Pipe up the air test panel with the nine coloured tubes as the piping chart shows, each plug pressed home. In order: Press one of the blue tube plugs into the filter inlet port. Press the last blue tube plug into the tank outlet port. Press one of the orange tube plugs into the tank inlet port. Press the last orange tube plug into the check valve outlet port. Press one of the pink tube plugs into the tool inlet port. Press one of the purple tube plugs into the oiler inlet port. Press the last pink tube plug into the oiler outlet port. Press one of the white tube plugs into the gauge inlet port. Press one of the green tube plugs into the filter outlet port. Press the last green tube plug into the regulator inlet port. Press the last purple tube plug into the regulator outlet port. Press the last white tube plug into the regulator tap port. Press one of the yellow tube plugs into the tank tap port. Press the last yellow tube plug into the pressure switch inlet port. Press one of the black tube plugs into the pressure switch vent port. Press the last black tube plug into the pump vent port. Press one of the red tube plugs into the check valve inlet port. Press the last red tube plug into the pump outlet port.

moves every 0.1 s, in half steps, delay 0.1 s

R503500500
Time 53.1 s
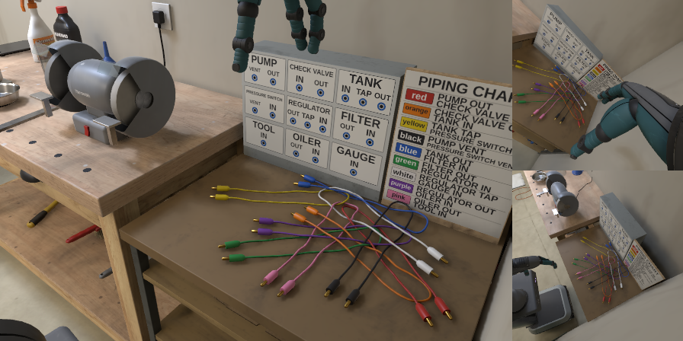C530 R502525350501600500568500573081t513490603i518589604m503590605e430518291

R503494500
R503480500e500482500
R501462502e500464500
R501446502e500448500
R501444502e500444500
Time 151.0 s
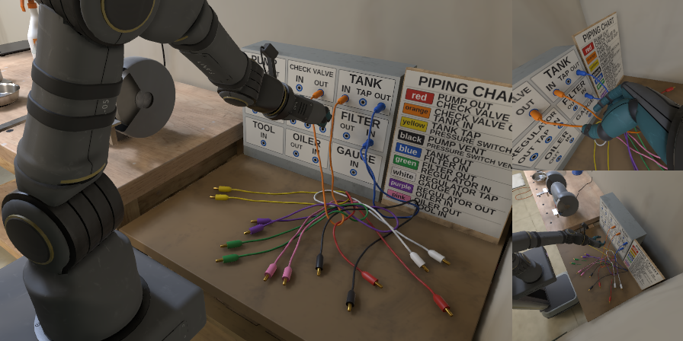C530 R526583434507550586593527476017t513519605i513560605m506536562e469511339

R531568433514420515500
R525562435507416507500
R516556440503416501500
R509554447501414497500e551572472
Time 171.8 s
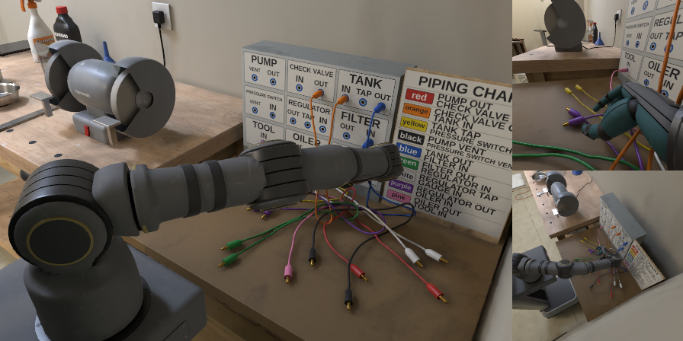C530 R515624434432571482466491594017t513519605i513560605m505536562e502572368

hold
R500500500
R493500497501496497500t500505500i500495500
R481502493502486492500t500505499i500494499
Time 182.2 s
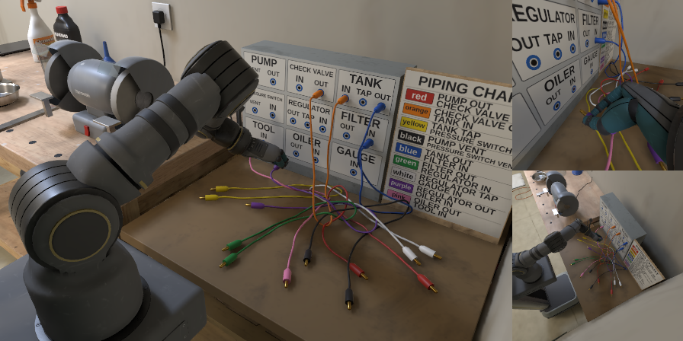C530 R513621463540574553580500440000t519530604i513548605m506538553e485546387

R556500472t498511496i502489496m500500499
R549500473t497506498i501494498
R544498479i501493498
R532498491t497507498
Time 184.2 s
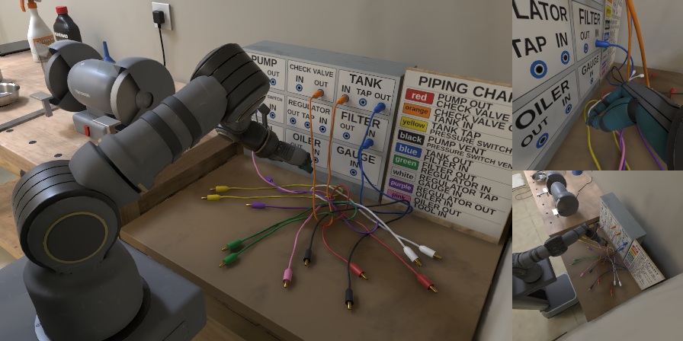C530 R526621459540574553580500440000t513533605i514544605m506537562e488545383

Rt502517493i503482492m500500497
Rt501510496i502489495
Rt500503499i500497499m500500497
Rt501502499m500500497
R497500495t501502499
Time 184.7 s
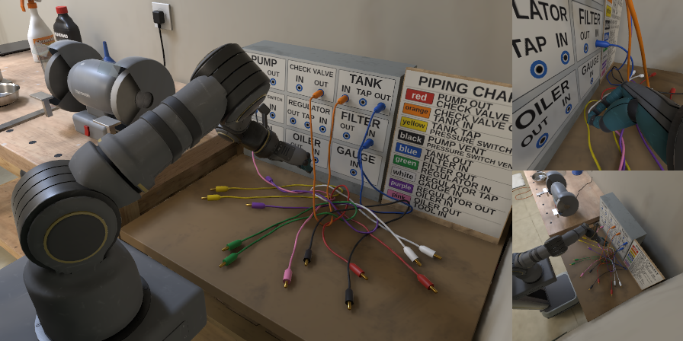C530 R526621459540574553580500440000t512534604i514543605m506537558e488545383

R495500492i501497499
Ri501497499
hold
hold
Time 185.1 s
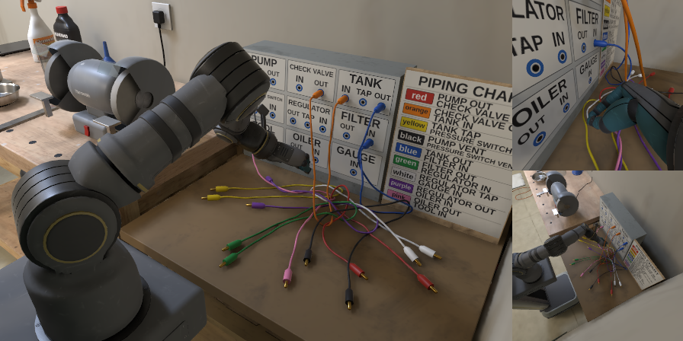C530 R525621458540574553580500440000t512533604i515542605m506537557e488544382

R495490492
R485480481500498500500t501499500i500501500m500500501
R469462463499496498500t500492500i499510501m500500503
R455448448499494498500t500486501i498517501m500500505
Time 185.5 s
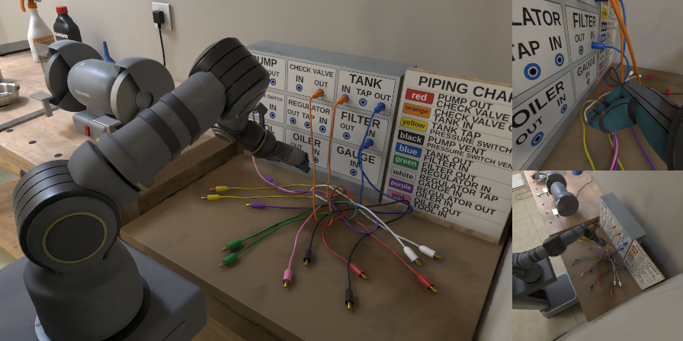C530 R523618455540574554581500441000t513532604i515544605m506537558e488540380

R441432433501494497500t500486500i498516500m500500505
R432424422501492497500t500491500
R423426423500486496500e453410430
R421438432498480494500e448420433
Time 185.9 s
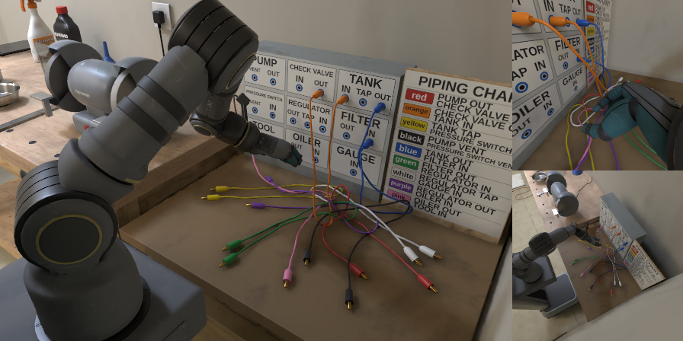C530 R512606443538573556584499445017t512519604i513560606m506537562e482526370

R428468458497470492500
R438500485499464491500
R461540520499460491500i500499500
R481568545500462493500
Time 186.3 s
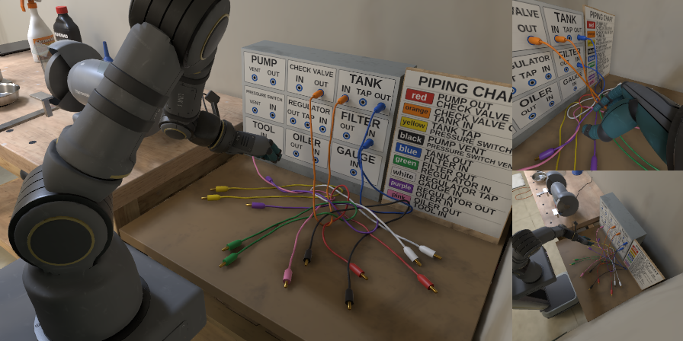C530 R501604439531572563592493462018t512518604i513560606m506537563e477519365

R504584559501468494500
R517586558502476496500
R519570545501484497500
R516552533501490497500
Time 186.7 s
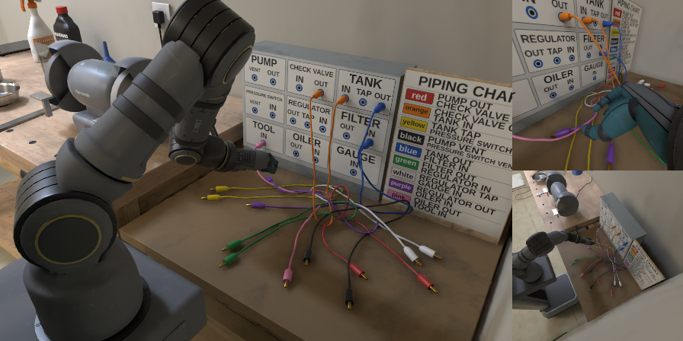C530 R502618449523571567597491477017t512518604i513559606m506537563e485530374

R509528518
hold
hold
hold
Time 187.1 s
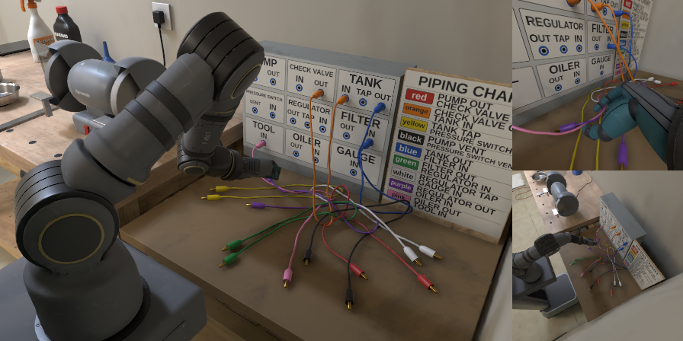C530 R503622451522570568597490479017t512518604i513559606m506537563e486534376

R506500506501488502500t500502500i500497500e510502486
R513504513501474502500
R524508523501454502500t501508499i501491498m500500498
R529512531500438500500t500503501i500499500m499500500
R534512535500426500500t501506499i501493498m500500499
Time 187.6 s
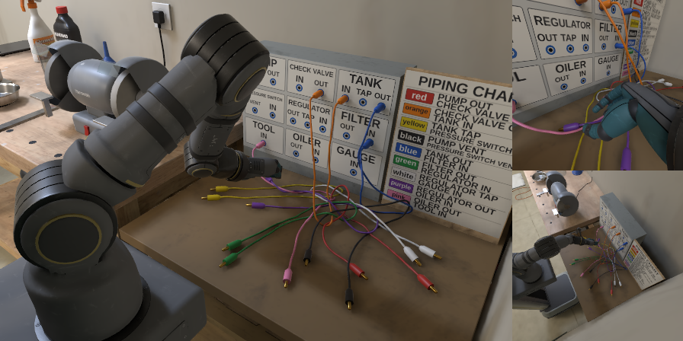C530 R504622454510570571599491496011t513522604i513554605m506537562e489534371

R534514535500424500500t500499501i499503501m500500501
R530518536500430500500t500499500
R523522533500440500500
R509528530500460500500
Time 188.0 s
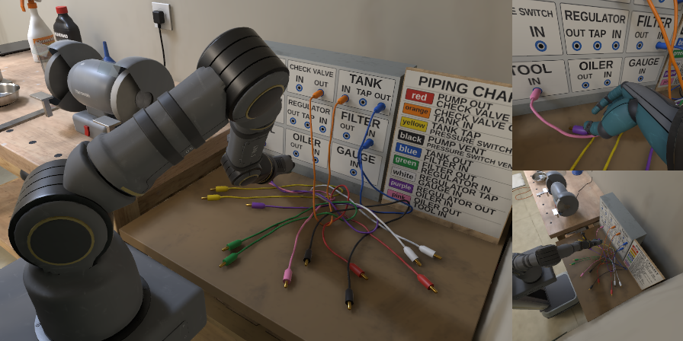C530 R508625461480570568593490536010t513523604i513555605m505537562e496540364

R499530524500478500500
R487528517
R485526510
R487524501
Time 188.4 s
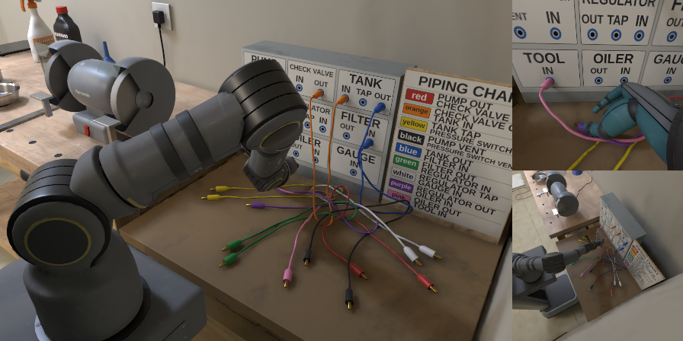C530 R508630465471571565587490549011t513523604i513556606m505537562e499546365

R490522499
R493518500
R496514500
R499510498t499499500
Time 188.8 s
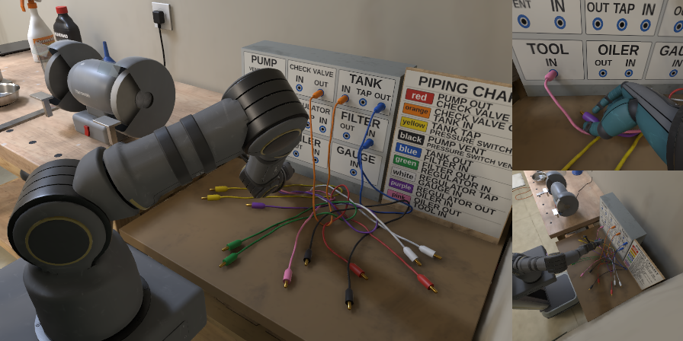C530 R506634465471570565587490549011t514523604i513556606m505537562e499548366

hold
R500506500t496498501
Rt495497501
Rt494497501
R498504501500502500500t495500500i500496500
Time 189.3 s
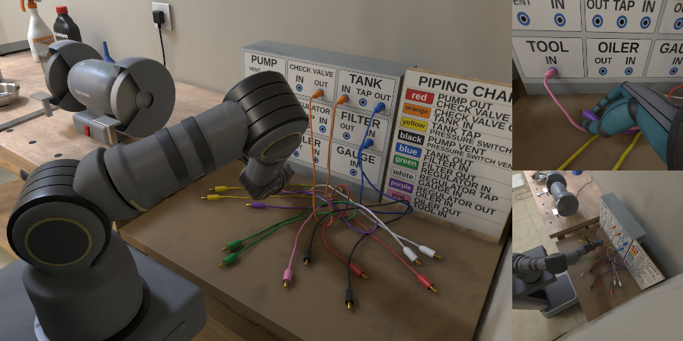C530 R506634464471570565587490549010t516524604i513556606m505537562e499549366

R497504502500520500500t496504500i500494500e490494521
R496504500500538500500i501494500
R496504500500538500500t497504500i501493500
Rt497500500i501497499
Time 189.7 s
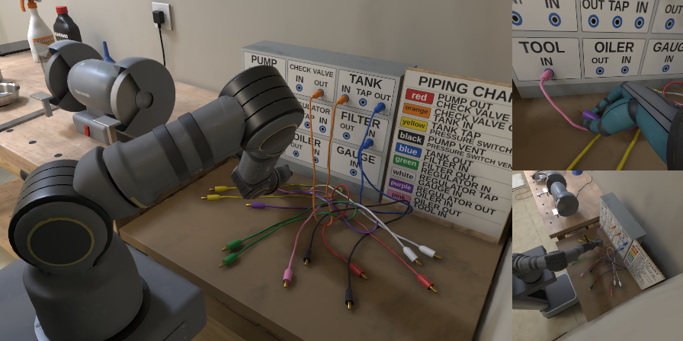C530 R506634464481570569593491535004t515527605i513552606m505537562e497547370

Rt498508497i502489496m500500499
Rt499516494i503481492m500500497
Rt500521492i504477490
R503504501m500500497
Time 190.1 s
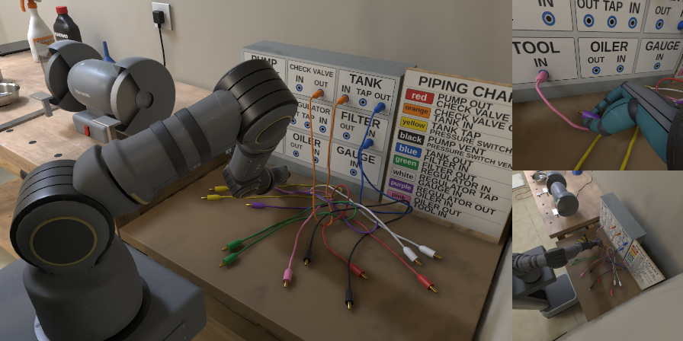C530 R506634464484570570594491532002t516528604i513549605m506537560e496547371

Ri504479491m500500497
Rt499520492
Rm500500497
hold
R503498501
R502490499m500500498
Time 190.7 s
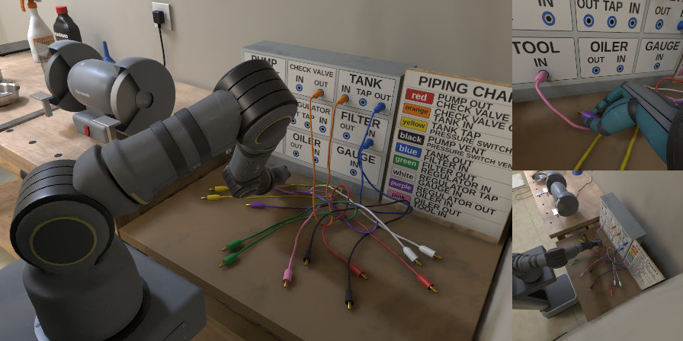C530 R506634464484570570594491532002t516528604i513549605m506537556e496547371

R504472495
R503452486t499517494i503482492m500500498
R497430473498504501500t499511497i502487496m500500498
R489412460498510501500t499509497i500489496
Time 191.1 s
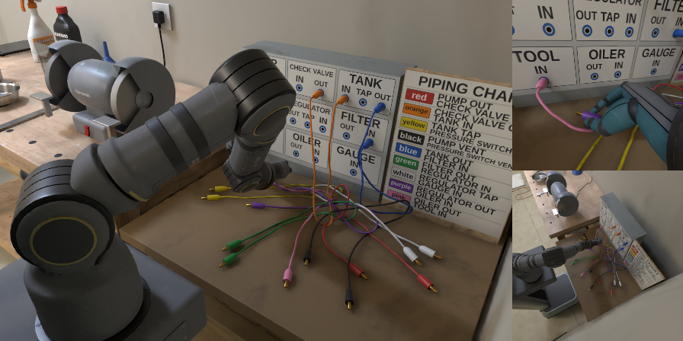C530 R506628462484570570595491531002t513529604i520548606m506537554e494540368

R475394449498520501500m500501499
R462384444498528501500t502512497i500487495
R454382442497538502500t502514495i502485494e383382468
R452388443497546502500t502517494i502483493
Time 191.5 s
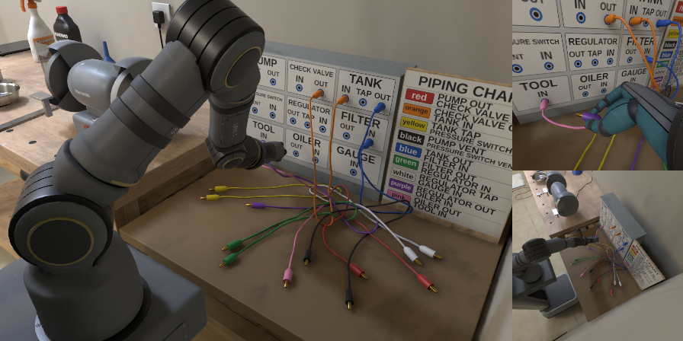C530 R501609454493570571598492517003t512528604i514549606m506538553e481521362

R459410450496556505500t503518494i503481492
R468436461496564505500t503520493i503479491
R481470477497570507500t503521492i504478490
R495502492496570509500
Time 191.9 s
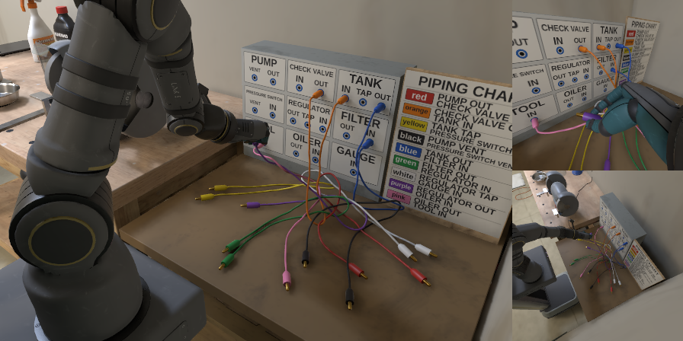C530 R496596446516571568598494483003t511529604i514549606m506538553e464511361

R508538509496566509500t504520492
R523566526496556509500
R538590545497544507500t505517494i502481492
R546602558498532504500t505515495i501483493
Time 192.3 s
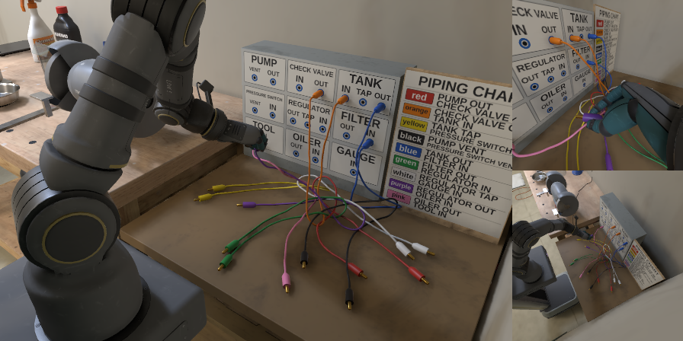C530 R499605449534574558587499450002t510529604i515549606m506538553e473522375

R553596566499522503500t506517494i502481492e545608585
R554580567501516502500t505520493i504479491
R557552556t504521492i504478490
R556528543502504499500
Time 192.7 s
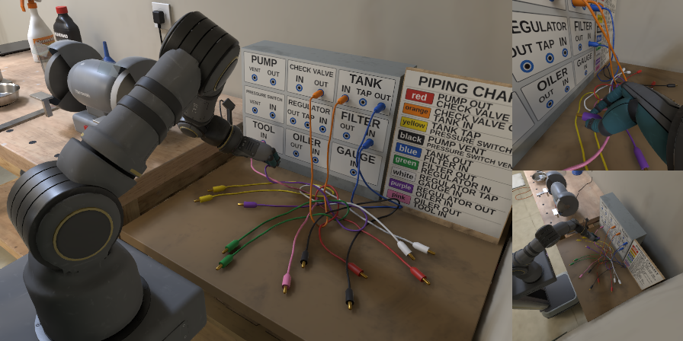C530 R508620460540575553580500440003t512528604i514549606m506538553e479539388

R555510520
R556502498
R557498481t503518493i502481492
R556498472t503512496i501487495
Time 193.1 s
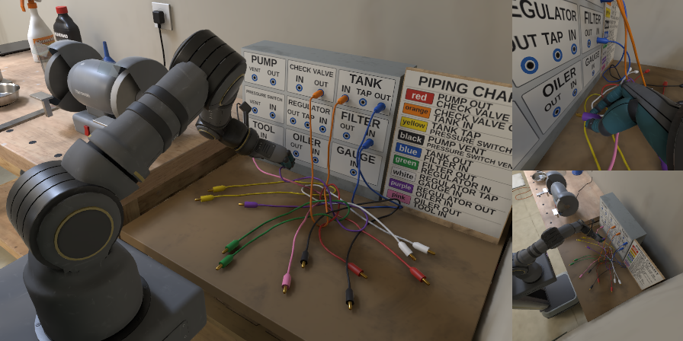C530 R516621462540574553580500440003t512528604i515549606m506538553e480542389

R548498475t502510497i500489496
R540498482
R529498493t502511497
R519500500
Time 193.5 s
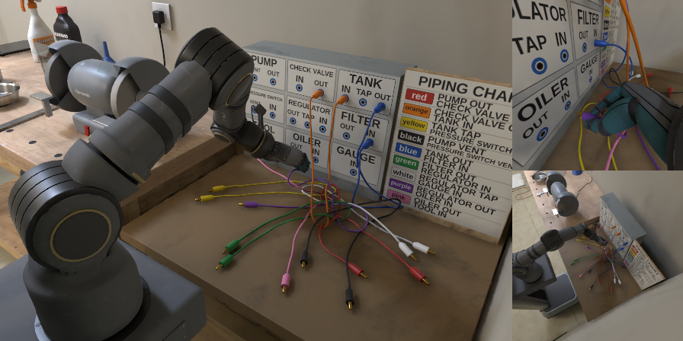C530 R525621458540574554580500440004t513527605i513549606m506538553e483540385

R509500504
hold
hold
Rt499512496
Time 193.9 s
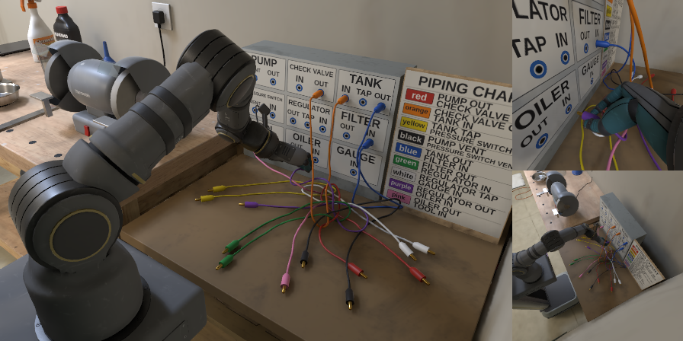C530 R526621459540574554580500440004t514527605i513549606m506538553e483541386

hold
hold
hold
hold
